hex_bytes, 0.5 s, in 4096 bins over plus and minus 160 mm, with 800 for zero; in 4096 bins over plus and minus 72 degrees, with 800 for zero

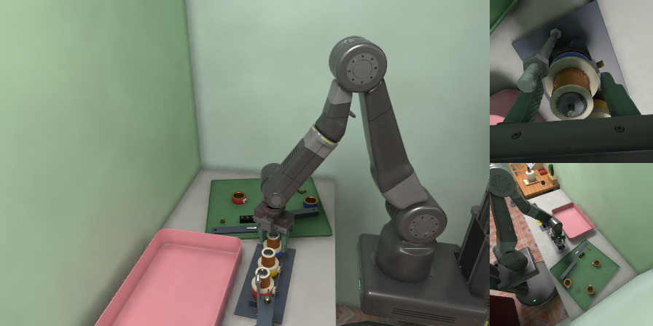R 67 720 819, 0 100 0, 82 0 -57, 65. Base. Camera 795, -1 48 88, 100 3 0

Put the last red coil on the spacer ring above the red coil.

8117EC5FB7FD8027F9688800800800
